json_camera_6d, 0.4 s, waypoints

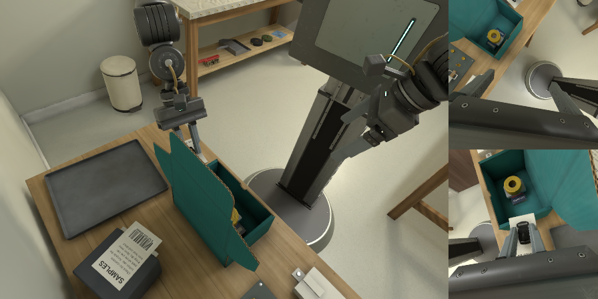R -81 3 642, 22 92 34, -85 35 -39, 23. L 235 -28 511, -45 45 77, 44 -64 63, 110. Base. Camera 1468, 8 -65 -75
{"right": {"position": [-0.081, 0.003, 0.642], "rotation": [0.473, 0.205, -0.857, -0.854, 0.347, -0.388], "gripper": 0.023}, "left": {"position": [0.235, -0.028, 0.511], "rotation": [-0.777, -0.622, -0.095, 0.437, -0.642, 0.630], "gripper": 0.110}, "base": [0.000, 0.000, 0.000]}

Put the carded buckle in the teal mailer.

{"right": {"position": [-0.004, 0.089, 0.579], "rotation": [0.584, 0.146, -0.799, -0.760, 0.444, -0.474], "gripper": 0.018}, "left": {"position": [0.235, -0.029, 0.511], "rotation": [-0.777, -0.623, -0.095, 0.437, -0.642, 0.630], "gripper": 0.110}, "base": [0.000, 0.000, 0.000]}
